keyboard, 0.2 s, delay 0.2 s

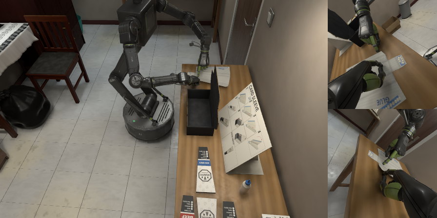R 172 1100 1204, 19 98 5, 57 -15 81, 0, tips 33 78 94, 29 110 121, 5 40 64, -10 37 59, -22 37 54. L 246 1081 1385, 2 99 16, 14 -16 98, 0, tips 33 -78 95, 29 -110 121, 5 -40 64, -10 -38 59, -22 -38 54. Base. Camera 1901, -3 74 67, 100 3 0

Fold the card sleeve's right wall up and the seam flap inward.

R> d1 w1 index 0 0 1 L> a1 r14 s9
